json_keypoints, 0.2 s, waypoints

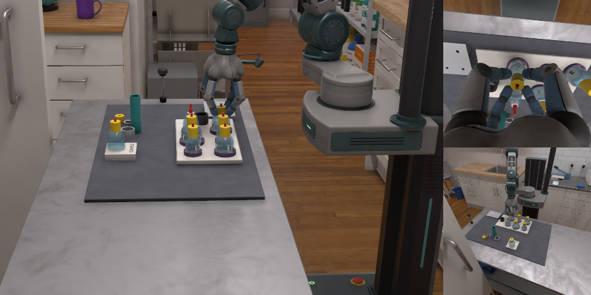R 394 -66 97, 5 -1 -100, 65 76 3, 36, tips 0 -28 156, 27 0 157, 0 27 157, -27 0 157. Camera 539 1809 743, -7 -92 -38, -100 7 2
{"arm": {"points": [387.1, -65.3, 217.3, 375.5, -87.6, 96.7, 411.8, -45.1, 98.2], "thumb": [0.0, -27.5, 156.4], "index": [27.0, 0.0, 156.6], "middle": [0.0, 27.3, 156.9], "ring": [-26.7, 0.0, 156.7]}}

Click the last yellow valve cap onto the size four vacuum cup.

{"arm": {"points": [387.1, -65.3, 217.4, 373.7, -89.8, 96.7, 413.6, -43.0, 98.5], "thumb": [0.0, -30.7, 157.1], "index": [30.0, 0.0, 157.4], "middle": [0.0, 30.6, 157.8], "ring": [-30.1, 0.0, 157.6]}}
